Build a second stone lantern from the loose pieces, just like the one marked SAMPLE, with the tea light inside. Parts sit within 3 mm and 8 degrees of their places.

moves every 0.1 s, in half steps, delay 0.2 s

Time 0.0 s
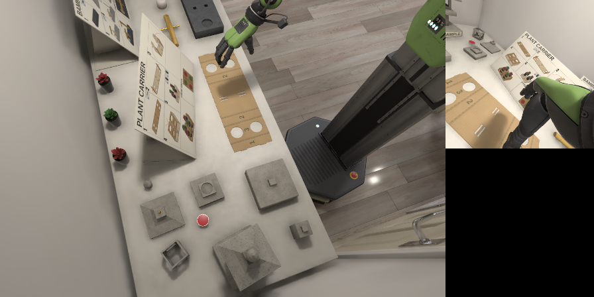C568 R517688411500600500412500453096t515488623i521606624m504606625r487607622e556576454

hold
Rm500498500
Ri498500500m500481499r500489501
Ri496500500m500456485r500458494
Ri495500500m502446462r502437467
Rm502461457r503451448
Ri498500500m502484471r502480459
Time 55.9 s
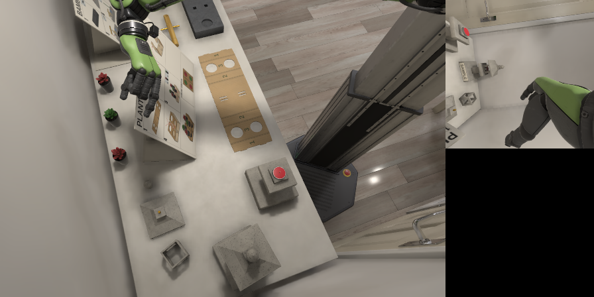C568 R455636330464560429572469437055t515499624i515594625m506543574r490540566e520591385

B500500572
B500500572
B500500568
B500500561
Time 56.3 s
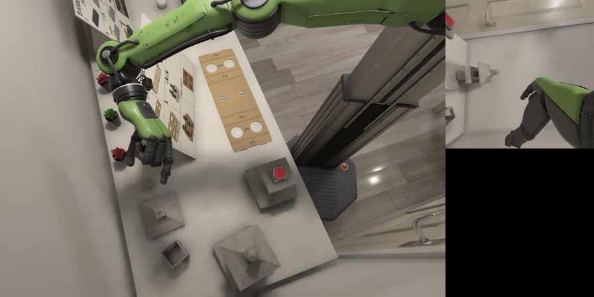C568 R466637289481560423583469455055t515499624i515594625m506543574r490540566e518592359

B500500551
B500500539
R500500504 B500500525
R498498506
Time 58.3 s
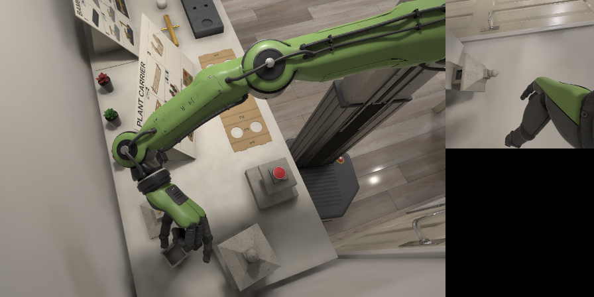C568 R485648256496560420591469472055t515499624i515594625m506543574r490540566e523601330

R501544498e500544500
R500544500e500544500
R498542499e500544500
R498544499e500544500
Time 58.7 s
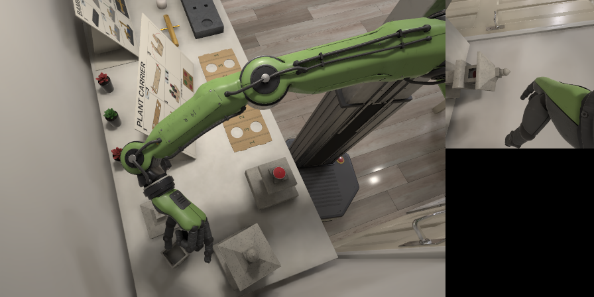C568 R485658256496560420591469472055t515499624i515594625m506543574r490540566e523612330

R500544500e500544500
R500544500e500544500
R500540500e500542500
R500528500e500534497
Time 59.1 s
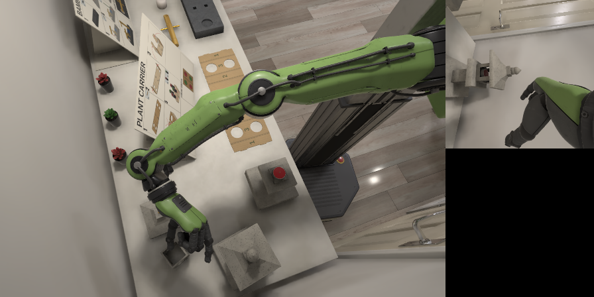C568 R485668256496560420591469472055t515499624i515594625m506543574r490540566e523621330

R500514500e500518497
hold
hold
hold
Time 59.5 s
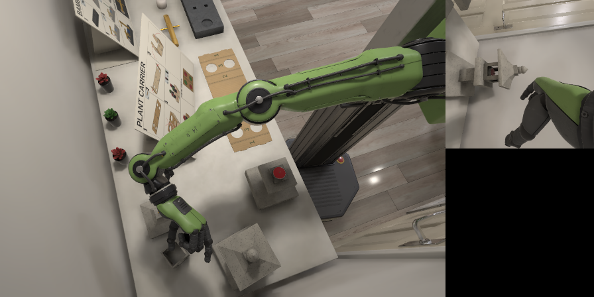C568 R485673256496560420591469472055t515499624i515594625m506543574r490540566e523628330

hold
R500502500
R494504501503502502500
R490508503505504503500
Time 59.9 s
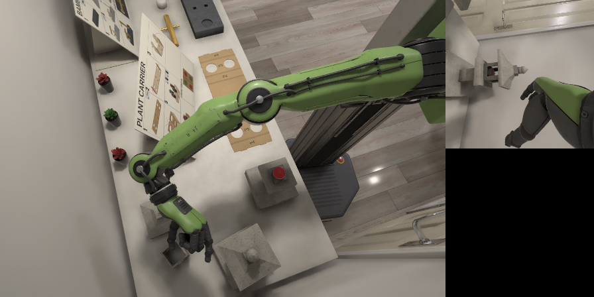C568 R485673256496560420591469472055t515499624i515594625m506543574r490540566e523628330

R481514503510510507500
R471524504514514512500
R464538502514518515500
R461550500512522518500
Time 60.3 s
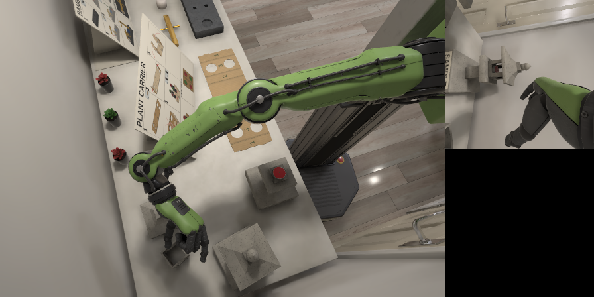C568 R481676256490564424590474466055t515499624i515594625m506543574r490540566e522628330

R462562495508526520500
R467570494505526521500
R480572493503524517500
R490566493501522513500
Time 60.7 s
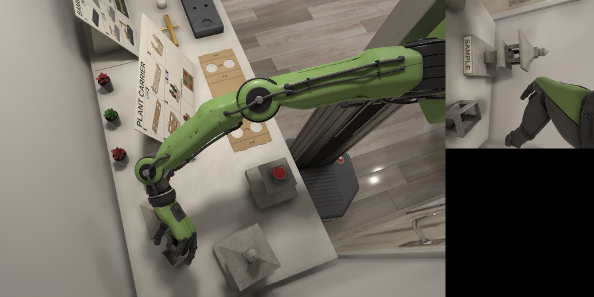C568 R472690256466566434585491447055t515499624i515595625m506543574r490540566e523630332

R496558495499518509500
R501548496498516506500
R502538497499512504500
R504528498500508503500
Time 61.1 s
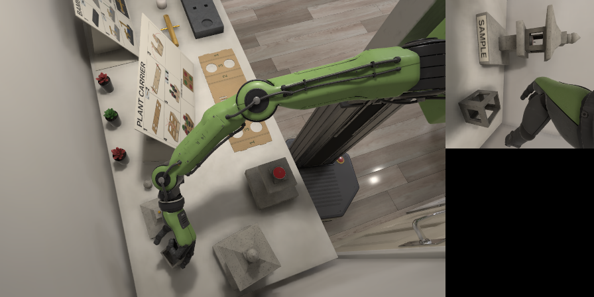C568 R470702255452563439577497436055t515499624i515595625m506543574r490540566e524636336

R503518500500504503500
R503510500
R501504498500502500500
hold
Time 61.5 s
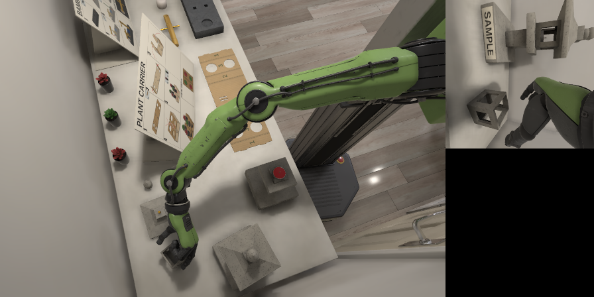C568 R470707255448562442574499433055t515499624i515595625m506543574r490540566e524639337

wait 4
R500498500
hold
hold
hold
R502502501
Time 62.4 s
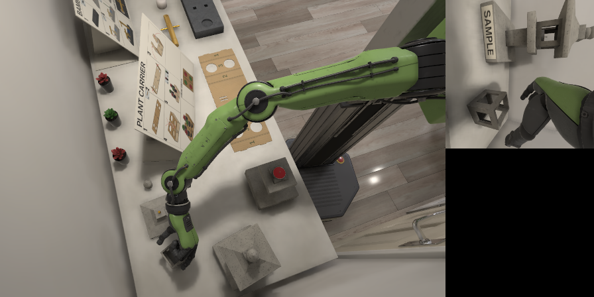C568 R470707255448562442573498432055t515499624i515595625m506543574r490540566e524639337

R502508501502502501500
R503516502502504501500
R503520502502506501500
R503524502500508503500
R503526500499510502500
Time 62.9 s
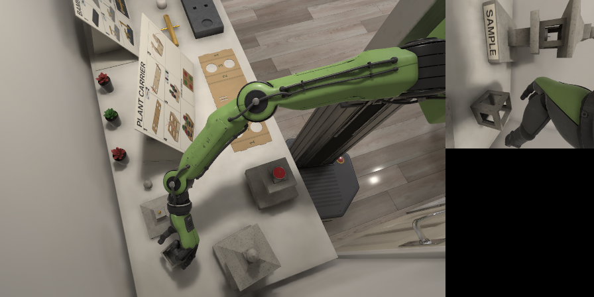C568 R471710255446563444571500430055t515499624i515595625m506543574r490540566e525640337

R503524500499510502500
R503522500499508502500
R503518500499506502500
R501514498499506502500t500505500i500495500
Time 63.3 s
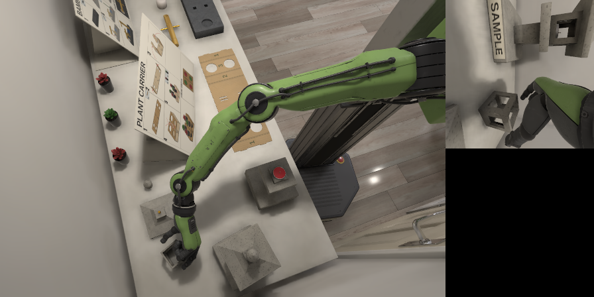C568 R471714256442562447567500426055t515499624i515595625m506543574r490540566e526643338

R500510500t500513500i500487500
Rt500513500i500488500
Rt500512500i500488500
Rt500502500i500497500
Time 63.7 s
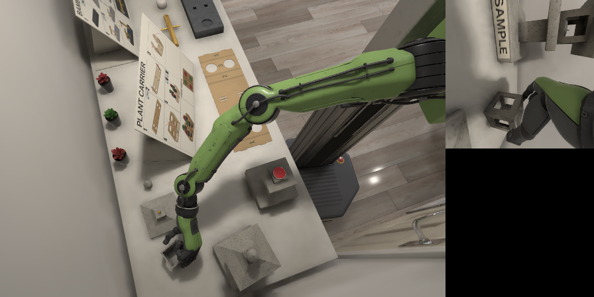C568 R471717256439561449564500423042t515508624i515585625m506543574r490540566e527646339

R500500500t501507500i501491500m500500498r500500498
Rt501514499i502485499m500500497r500500497
Rt501516498i502484498m500500497r500500497
Rt501518497i501482497m500500497r500500497
Rm500500497r500500497
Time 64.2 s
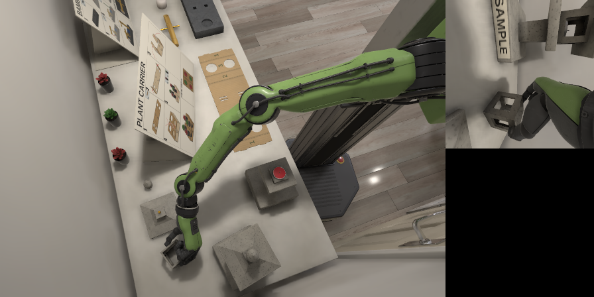C568 R471717256439561449564500423035t515512624i516581626m507543571r490540563e527646339

Rt501518498m500500497r500500497
Rm500500497r500501497
hold
Rm500500497r500501497
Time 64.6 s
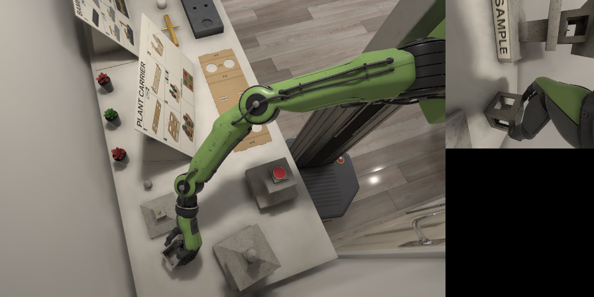C568 R471717256439561449564500423035t515512624i515581625m507543567r490541559e527646339

hold
R500498500
R500494500500498500500m500501498r500501499
R500486500500494500500
R500476500501492498500
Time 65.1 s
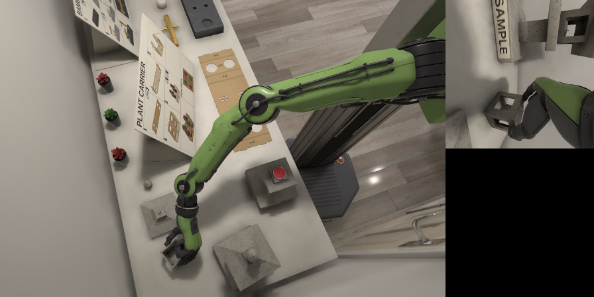C568 R471717256439561449564500424035t515512624i515580625m507543564r490542556e527646339

R499472502502490497500
R499470502502490497500
R499476502501492498500
R500486500500494500500
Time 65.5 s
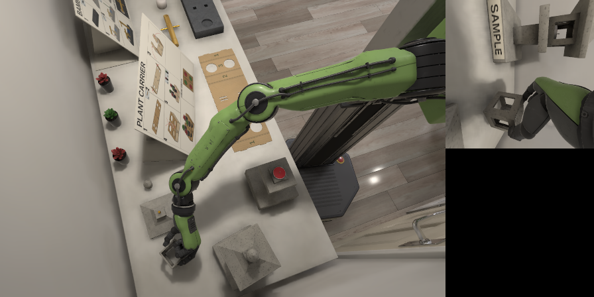C568 R471712256444562446569500428036t516512624i515580625m507544563r490543556e526643338

R500492500
hold
hold
hold
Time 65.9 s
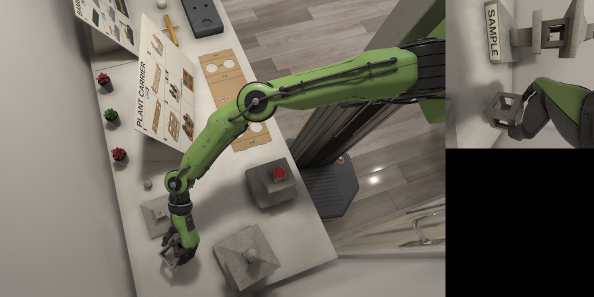C568 R471710256446563444572500430036t516512624i515580625m507544563r490543556e525640338

R500484497500496497500
R499464494499492494500
R505442486497484493500
R512426476497478493500
R522414469497476490500
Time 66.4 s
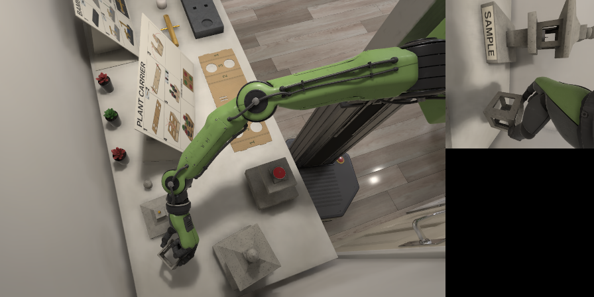C568 R470706255449563442574498433036t516512624i515580625m507544563r490543556e524638337

R529408466497474490500t500519498m500501500
R536406466497470490500
R539406471496470492500
R543408477496468492500
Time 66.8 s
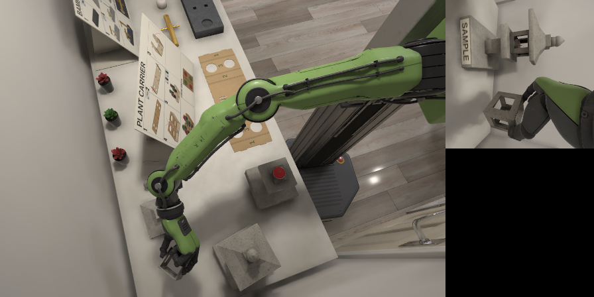C568 R475689249464565433584492447036t516512624i515580625m507545563r490543556e522629331

R547406482499468492500
R549406490500466493500
R550408498502466494500
R550412508503464492500
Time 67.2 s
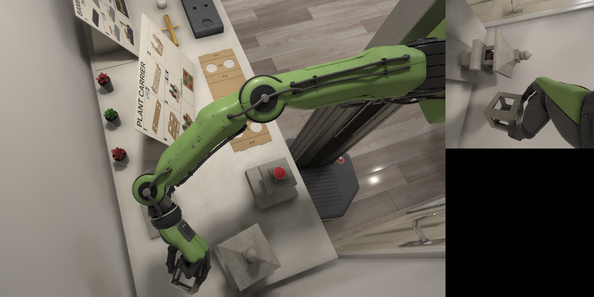C568 R485669243485565426594485468036t515512625i515580625m507545563r490543556e522619326

R547416516503466492500
R540428526505468493500
R533440533505470493500
R523460530503478495500
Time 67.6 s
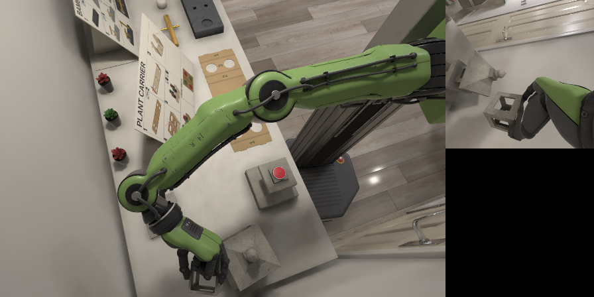C568 R496650244508567426598481493036t515512625i515580625m507545563r490543556e523609321

R514478522502486497500
R506492512
R502498504
hold
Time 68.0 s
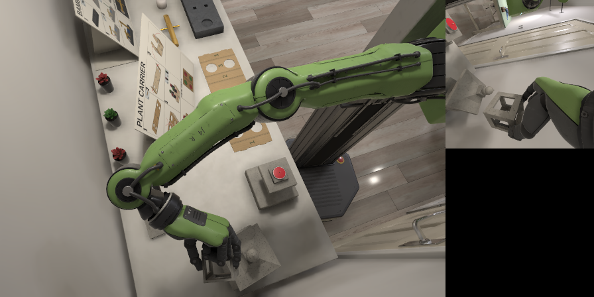C568 R501640250522568430597478509036t515512625i515580625m507545563r490543556e524605319

hold
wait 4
R502496501
R502484501e500484500
R502464501e500466500
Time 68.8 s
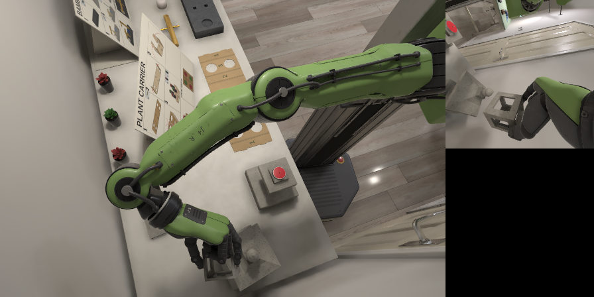C568 R501640251523568431597477509036t515512625i515580625m507545563r490543556e524605319

R503450500e500456500
R503448500e501456498
R502452501e500458500
R502458501e500460500
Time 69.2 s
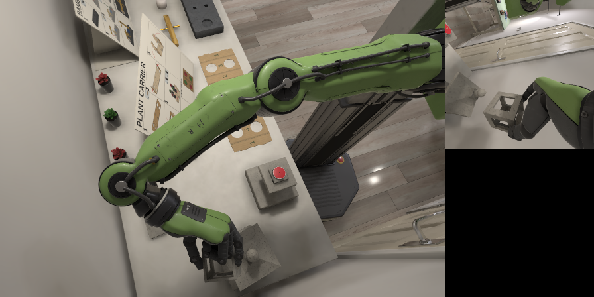C568 R501632250523568431597477509036t515512625i515580625m507545563r490543556e524599319

R500462500e500462500
R502466501e499464502
R502480501e499472502
hold
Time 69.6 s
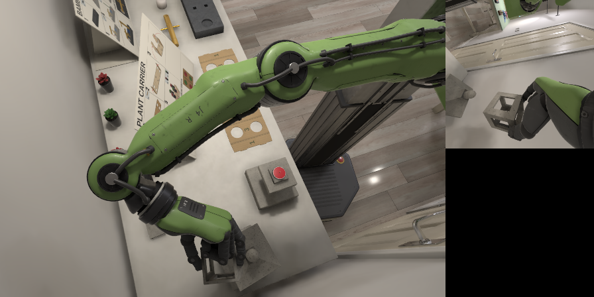C568 R501623250522568431597477509036t515512625i515580625m507545563r490543556e524590319

hold
hold
hold
hold
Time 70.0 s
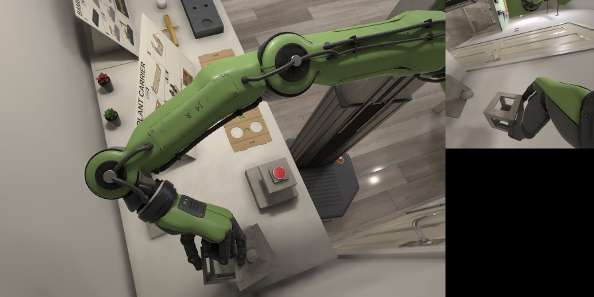C568 R501622251522568430597477509036t515512625i515580625m507545563r490543556e524587319

B499500496
B495500486
B490500471
R497498508 B485501457
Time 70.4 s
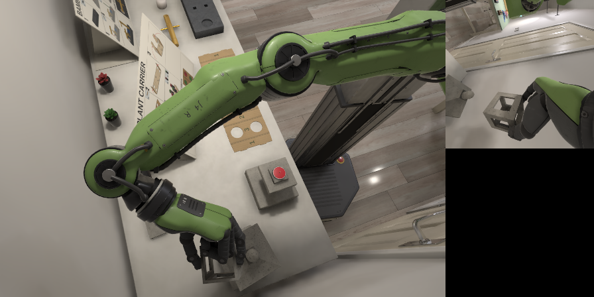C568 R501622252522568430597478508036t515512625i515580625m507545563r490543556e524586320

R497496512 B481501444
R497496512 B478501437
B476502431
B475502426
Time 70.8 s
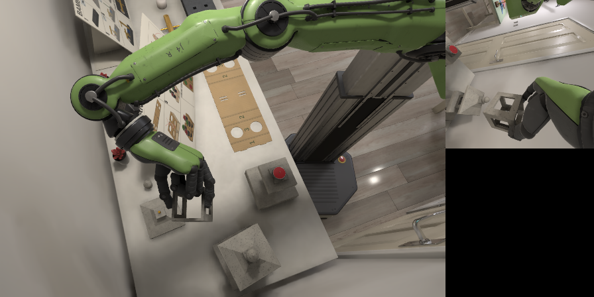C568 R485622280512568428597477495036t515512625i515580625m507545563r490543556e519586340

B474502427
B475502430
B477501436
B481501444
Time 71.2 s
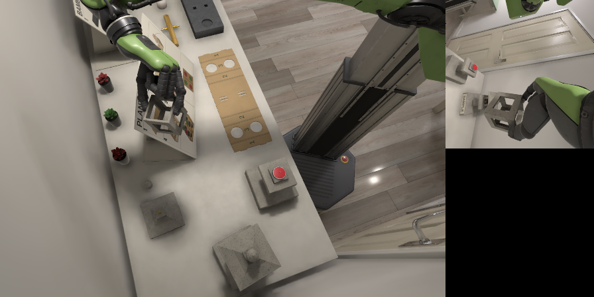C568 R471622329496568427594477473036t515512625i515580625m507545563r490543556e516587379

B484501454
B488501465
R501500494t499519497 B493500481
R501500492
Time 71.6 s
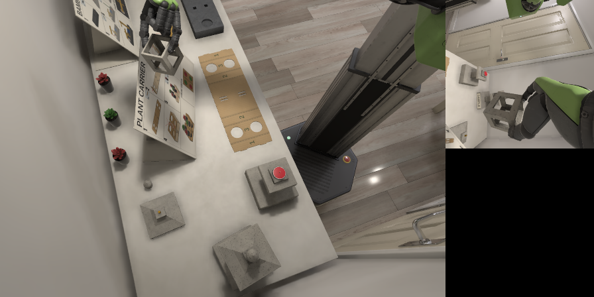C568 R467622366484568429588477459036t515512625i515580625m507545563r490543556e520587410

R501500490
hold
Rt502518498
hold
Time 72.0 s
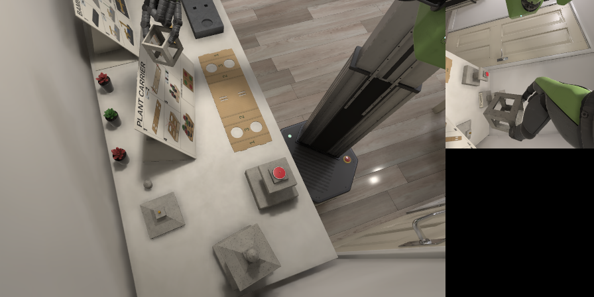C568 R467622369483568429587477457036t513512624i515580625m507545563r490543556e522587416

hold
hold
hold
R500510492
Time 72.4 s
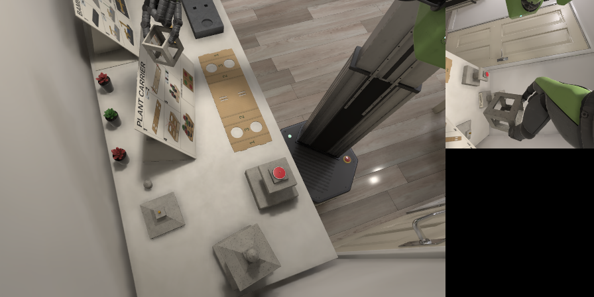C568 R467622370483568429587477457036t514512624i515580625m507545563r490543556e522586416

R499524486498502502500
R497546476494506504500
R496566464492508507500
R499582454490510507500
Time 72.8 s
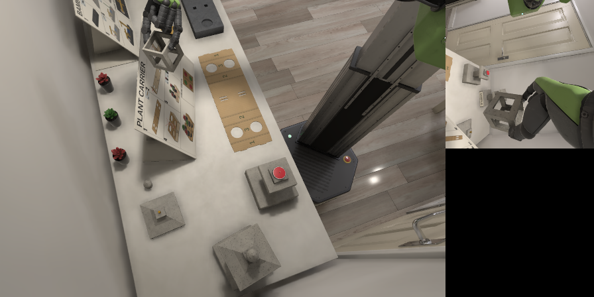C568 R467625367481567429587478456036t514512624i515580625m507545563r490543556e522587417

R505588450489512509500
R511590447489514511500
R517590445489514511500
R523588445489516511500
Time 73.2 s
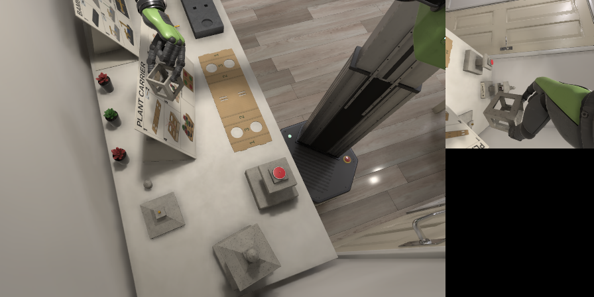C568 R467643357472560425585479451036t514512624i515580625m507545563r490543556e523595420

R528588444489518511500
R536582440489520511500
R544578439491520511500
R552572435491522511500
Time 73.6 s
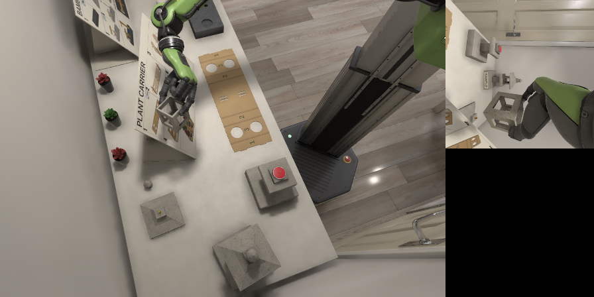C568 R472662345458552425580482443036t515512624i515580625m507545563r490543556e526606425

R560566436493524512500
R566556434495526512500
R570544436497526510500
R576532441498526508500
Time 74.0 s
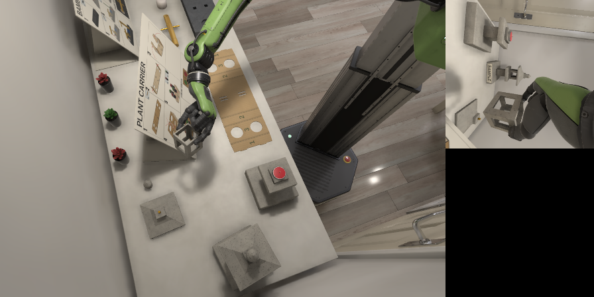C568 R482677332442544431570485431036t515512624i515580625m507545563r490543556e531621429

R580520445500526506500
R581510451502524504500
R583500457504524502500
R585490461506522500500
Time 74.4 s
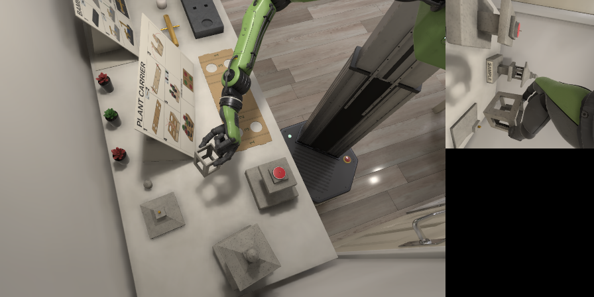C568 R498684320427539444556488418036t515512624i515580625m507545563r490543556e541639431

R586484467508522498500
R588478475508520495500
R589474479511518491500
R587472485511514489500
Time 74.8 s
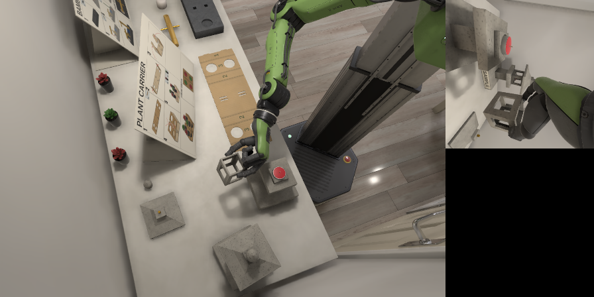C568 R516682312419542460541492409036t515512624i515580625m507545563r490543556e556657426

R587470491513510489500
R578476497511506487500
R570482500509504487500
R560490502509502487500
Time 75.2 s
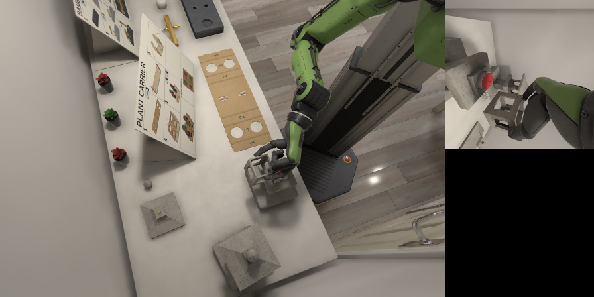C568 R535675310419551471532497405036t515512624i515580625m507545563r490543556e574671415

R550498501507500488500
R536508500505500490500
R524516501502500492500
R514516503
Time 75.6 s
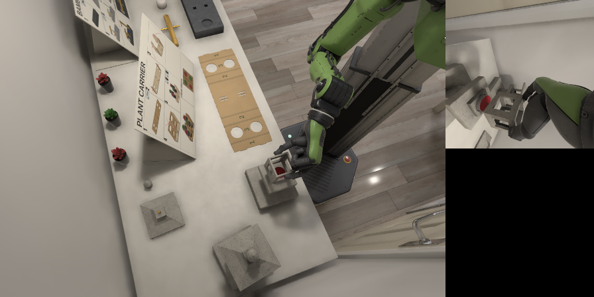C568 R547674310424560475531499405036t515512624i515580625m507545563r490543556e589677407

R506510502500500498500
R502506500
R500502500
hold
